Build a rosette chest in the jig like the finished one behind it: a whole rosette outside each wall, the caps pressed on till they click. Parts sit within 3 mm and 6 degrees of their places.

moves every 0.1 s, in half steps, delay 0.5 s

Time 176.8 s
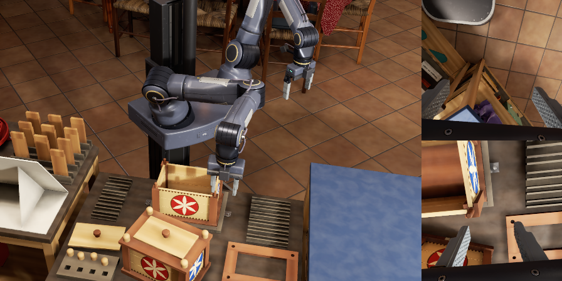C538 R525792549499600501599501484058e546748623 L594768666500600500577500564110e566674731

hold
R500468497498488499500e498460503
R501436493498476499500e490418503
R502410491500466500500e483406499
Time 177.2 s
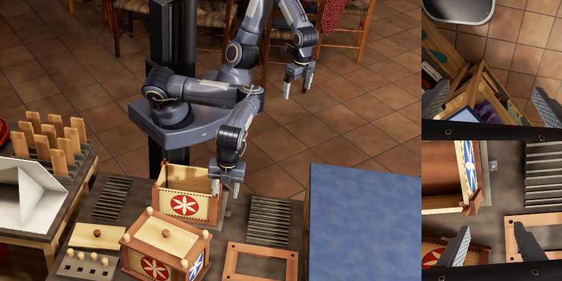C538 R525792549500600501599500485058e546748623 L594768667500600500577500564110e566674731

R502404491500464500500e477420490
R502408491500466500500e477434490
R501426493500472500500e475434496
R499456494500484500500e483456499
R498482499500494500500e491480498
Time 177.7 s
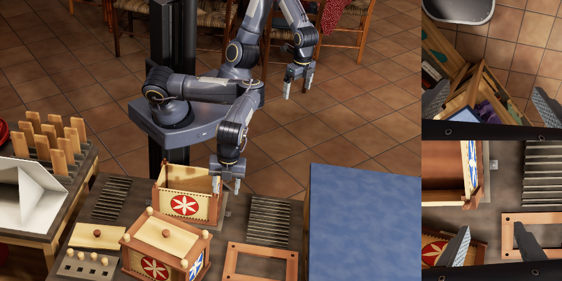C538 R525784548500600500600500496058e544735623 L594768667500600500577500564110e566674731

hold
hold
hold
R500502500498498499500
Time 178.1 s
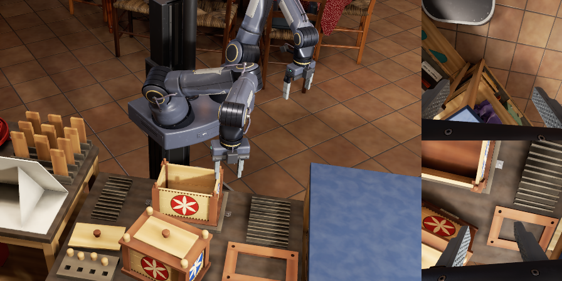C538 R526766546500600500598500519058e540722622 L594768667500600500577500564110e566674731

R505504494497496495500
R513508490496490492500
R521512483494484485500
R531516476492480481500
R541516474488476476500e489482494
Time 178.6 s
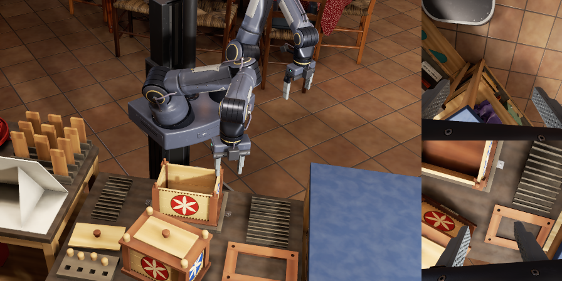C538 R526766546500600500598500520058e539721622 L594768667500600500577500564110e566674731

R552516469484472472500e488476496
R560514466480472467500e487476495
R568512462476472463500e486478492
R576506458471472459500e482476491
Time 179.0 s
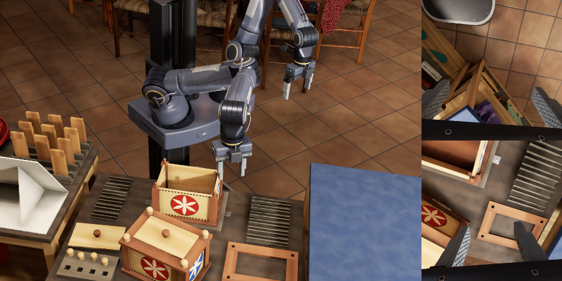C538 R529767544506600497596495527058e539721622 L594768667500600500577500564110e566674731

R582496457466474459500e481472492
R584486457462480458500e478470493
R583476456458486457500e476468492
R576470455456494458500e473468492
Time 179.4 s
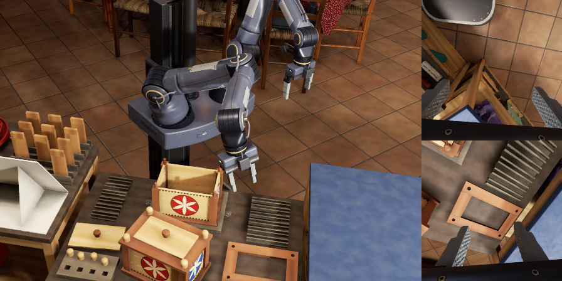C538 R542772536530595489585478548058e536716620 L594768667500600500577500564110e566674731

R567464456458502462500e472466491
R556464460460512466500e469464491
R544466463464520472500e466464491
R531476471472526481500e463464492
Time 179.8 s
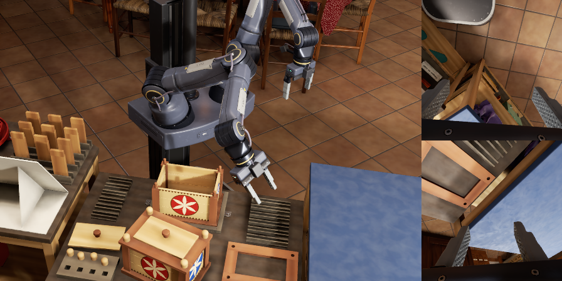C538 R559771527559577475567470568058e531710618 L594768667500600500577500564110e566674731

R520488485483530489500e461464492
R513504503493530499500e459464494
R508518516497524513500e464470494
R499526517495514529500e472478493
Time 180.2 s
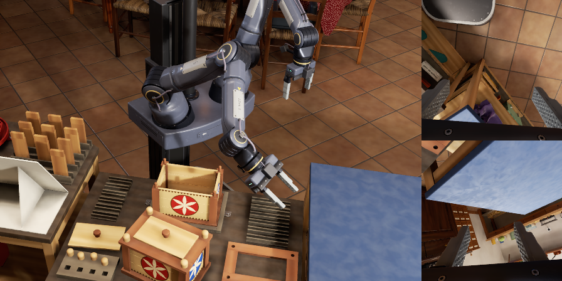C538 R573764518575549454562475574058e525702616 L594768667500600500577500564110e566674731

R487528510488504544500e482488494
R482528504484494553500e488496493
R479528504487488556500e490498490
R478526508488484557500e490498490
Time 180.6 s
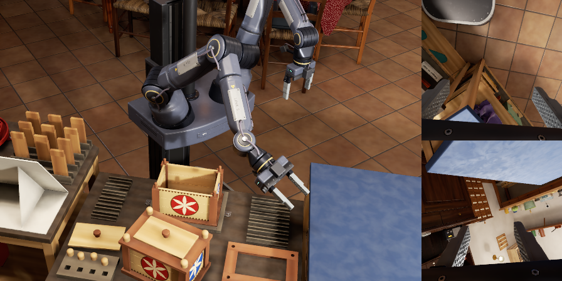C538 R578763516565539435575479563058e517695615 L594768667500600500577500564110e566674731

R479526514493480558500e492498491
R481526521497476556500e492500491
R482530529504474554500e490498490
R476528524514482547500e486502479
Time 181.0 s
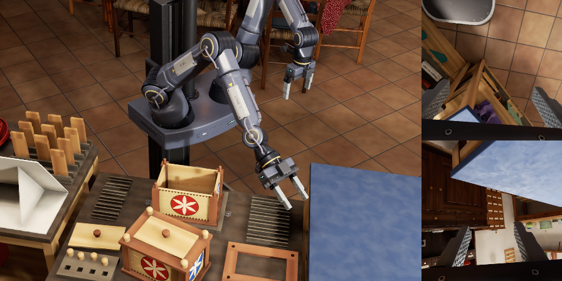C538 R576769518550552430578509562058e514693613 L594768667500600500577500564110e566674731

R467516507527506527500e477506464
R456504488536534506500e470512451
R446492478536554493500e465514447
R442484477534560489500e463514450
